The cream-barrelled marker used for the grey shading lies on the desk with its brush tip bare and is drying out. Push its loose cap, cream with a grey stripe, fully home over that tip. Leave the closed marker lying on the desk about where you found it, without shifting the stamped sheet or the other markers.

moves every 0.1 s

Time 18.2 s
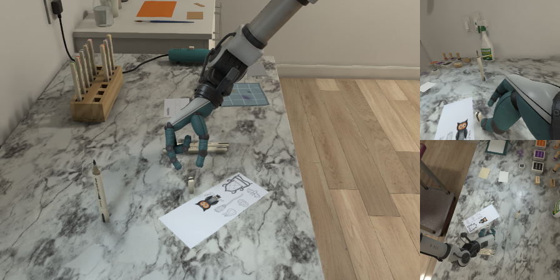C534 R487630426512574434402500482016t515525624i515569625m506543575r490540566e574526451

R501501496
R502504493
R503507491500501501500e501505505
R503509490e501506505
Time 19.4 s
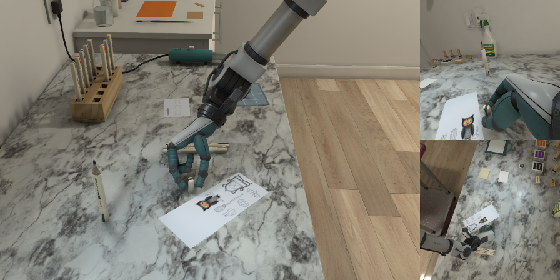C534 R489638419511574434401500483009t515529624i516564626m506543575r490540566e573530453

Rt500503500i500494500
Rt500504500i501494500
Rt500504500i501494500
Rt500504500
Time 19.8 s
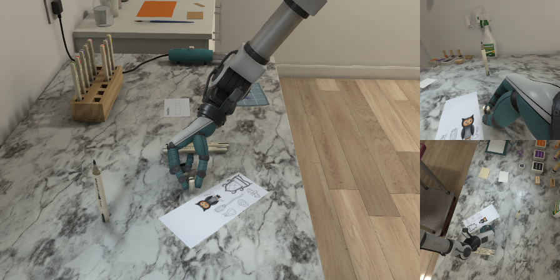C534 R489638419511574434401499483002t515533624i516557626m506543575r490540566e573530453

R501497499501501500500t501504499i501494498m500500499
R501496499501502500500t501510496i502489495m500500497r500500498
R501492499500504500500t502516494i503483493r500500497
R501489499500506500500t502517494m500500497
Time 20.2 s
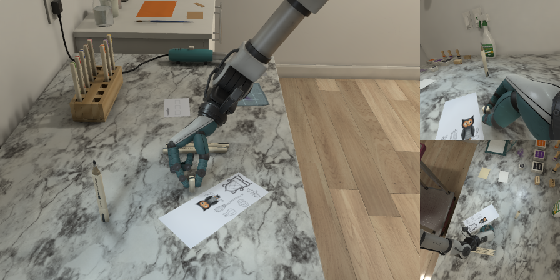C534 R488637419509574434401500486001t515534624i517555625m506543572r490540564e573529453

R501483499500510500500t502517494m500500497r500500497
R501478498500514500500i502484493m500500497r500500497
R500474497500517501500m500500497e522479509
R498471496500519501500m500500497r500500497e525481513
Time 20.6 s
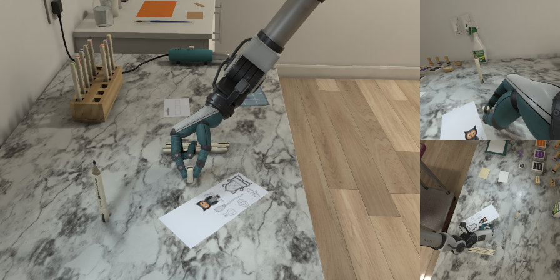C534 R488629419497574433400499504000t515534624i517555625m506543569r490540560e580521454

R496471496500520500500e527488518
R496475494500518500500m500500497r500501497e520488510
R497478493500516499500e504477484
R495479491500517499500m500500497e489462453
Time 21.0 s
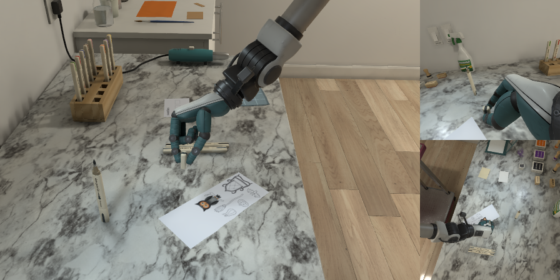C534 R486619417481574436404500529000t515534624i517555625m506544565r490541557e587514456

R490475490500521500500t503516494m500501498r500501499
R487473490500525501500
R486473490501526501500
R484475489501526500500m500501499r499501499e487474417
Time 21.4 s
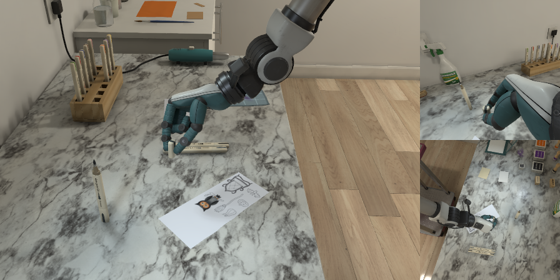C534 R481611414464574443416500554000t515535624i517555625m506544563r490542556e581497428

R482477487500526500500e488482418
R482480486500525501500
R482482486501525501500
R481484486501525500500
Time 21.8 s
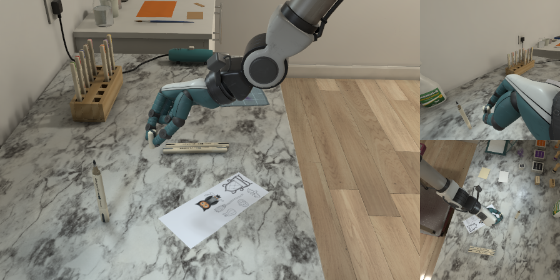C534 R472603410445574461443500582001t515535624i517555625m506545563r489543556e578492396

R481487486501523500500
R482489487501522500500t504516495
R483492488501520501500
R484493488501518501500
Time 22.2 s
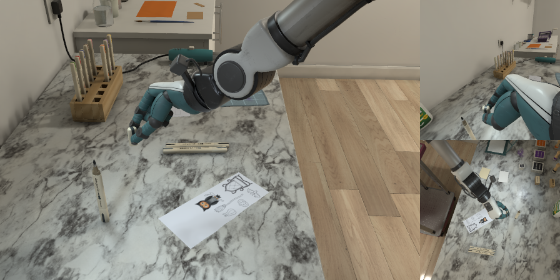C534 R465599406437575479469501595001t516534624i517555625m506545563r489543556e575500361

R484493489501517501500e496582393
R483491485501517502500e498599404
R482493484501518502500e497599431
R482496485501520501500e493589459
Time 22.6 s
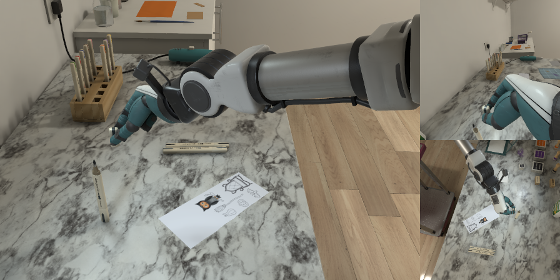C534 R458597402433574494492501600001t517534624i517555625m506545563r489543556e573534326

R484499488501520500500e490574482
R486502490501518500500
R489504492501514501500
R492504495500511501500
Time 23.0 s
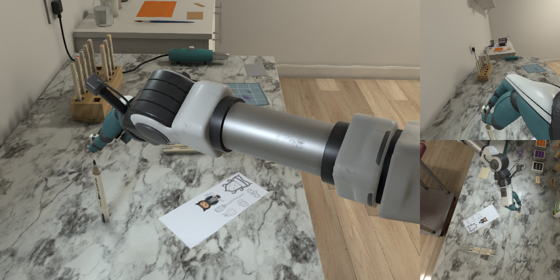C534 R452598397434574512517500598001t517534624i517555625m506545563r489543556e569558322

R495501497500507501500
R497500499
R500499500500501500500
hold
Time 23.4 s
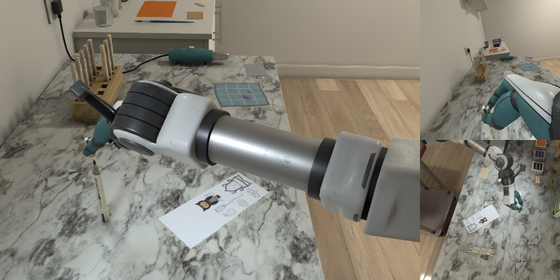C534 R450599397434573516524500597001t517534624i517555625m506545563r489543556e568562323

R501499500
hold
hold
R501499502500502498500
R501502503500502497500
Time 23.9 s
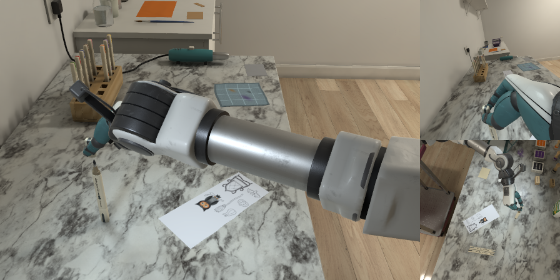C534 R450599397435574517525500597001t517534624i517555625m506545563r489543556e567562324

R501506502
R501509500
R501510500
R501510500
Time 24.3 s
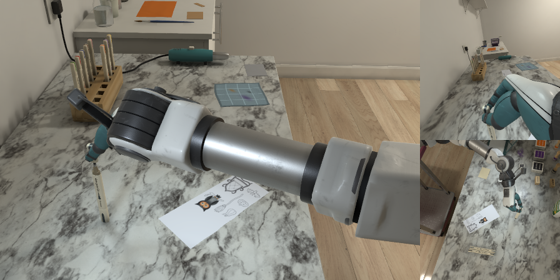C534 R450603398437576517525499597001t517534624i517555625m506545563r489543556e566564324

R501509500
R501508500
R501505500500501500500
R501504500
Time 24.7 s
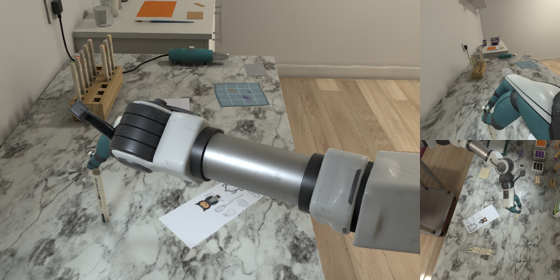C534 R450607398437576518526499597001t517534624i517555625m506545563r489543556e566566324

R501503500
R501503500
R501503500
R501505500
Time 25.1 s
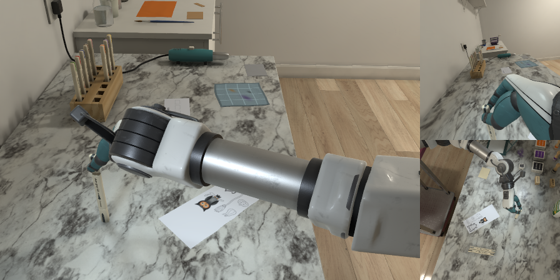C534 R450608398437575518526499596001t518534624i517555625m506545563r489543556e566567324

R501506500
R501507499
R500507499t499516495
R500503500
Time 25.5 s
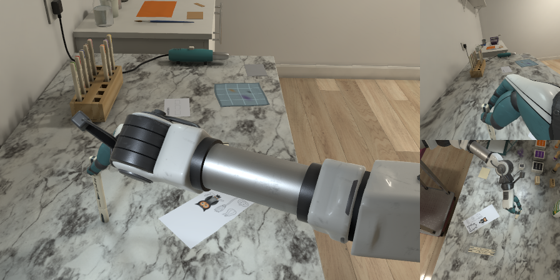C534 R450610397437575518526499597001t519534624i517555625m506545563r489543556e566568324

hold
R501501500
R501497500t498517494i501485494
R501493500
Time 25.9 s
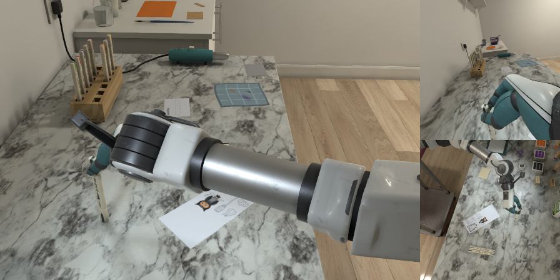C534 R450610397437575518526499596001t518534624i517555625m506545562r489543556e566568324

R501491501
R501490501
hold
hold
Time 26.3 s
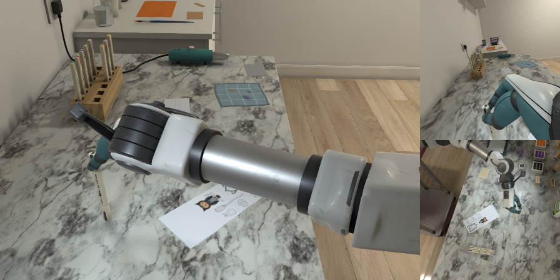C534 R450607398437576518526499596001t516534624i516555625m506545562r489543556e566566325

hold
hold
hold
hold
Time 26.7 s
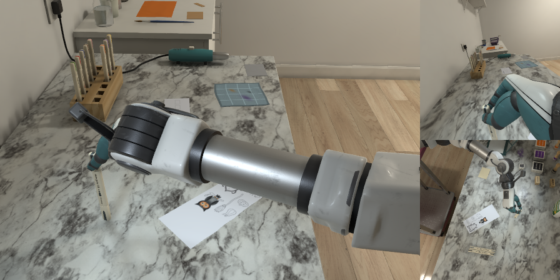C534 R450607398437576518526499596001t516534624i516555625m506545562r489543556e566566325

hold
R500498500501499500500
R499498499502498499500
R498497497504495498500
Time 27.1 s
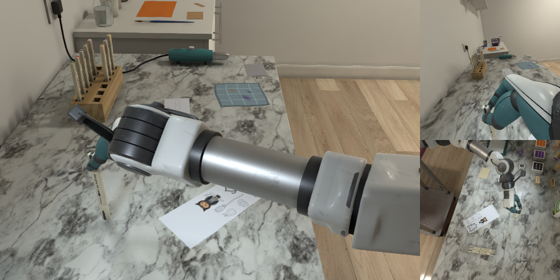C534 R450607397437576518524497597001t516534624i516555625m506545562r489543556e566567325

R496497494506493497500
R494496491508490496500e502508497
R491496489511487495500
R490496486514484493500
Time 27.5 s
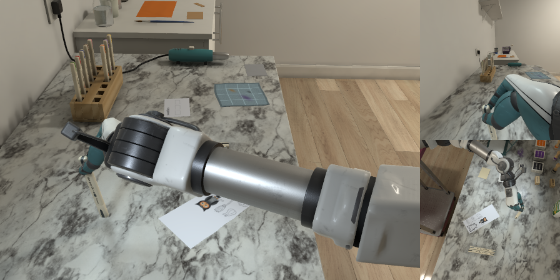C534 R447606394440578518508483598001t516534624i516555625m506545562r489543556e567569323

R490498484516482492500
R491500482518480492500
R492501481519478491500
R494503481520476490500
